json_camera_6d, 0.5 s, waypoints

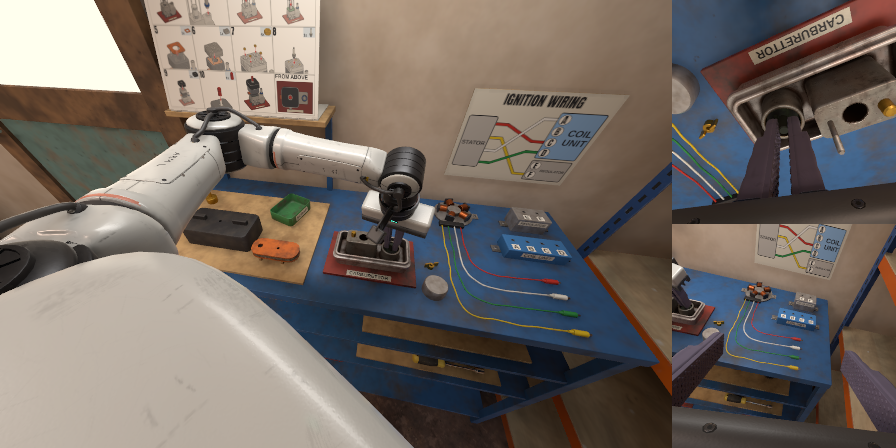R 398 118 81, 14 -22 97, 99 5 -13, 128. L 139 48 576, 14 48 86, -90 -30 32, 10. Base. Head 42 43. Camera 499, 0 -73 -68
{"right": {"position": [0.398, 0.118, 0.081], "rotation": [0.024, -0.974, -0.225, 0.990, 0.054, -0.129], "gripper": 0.128}, "left": {"position": [0.139, 0.048, 0.576], "rotation": [-0.412, 0.822, -0.393, -0.900, -0.298, 0.318], "gripper": 0.010}, "base": [0.000, 0.000, 0.000], "head": [0.734, 0.749]}

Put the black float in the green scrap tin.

{"right": {"position": [0.398, 0.118, 0.081], "rotation": [0.024, -0.974, -0.225, 0.990, 0.054, -0.129], "gripper": 0.128}, "left": {"position": [0.130, -0.034, 0.507], "rotation": [-0.351, 0.832, -0.430, -0.919, -0.218, 0.328], "gripper": 0.007}, "base": [0.000, 0.000, 0.000], "head": [0.733, 0.749]}
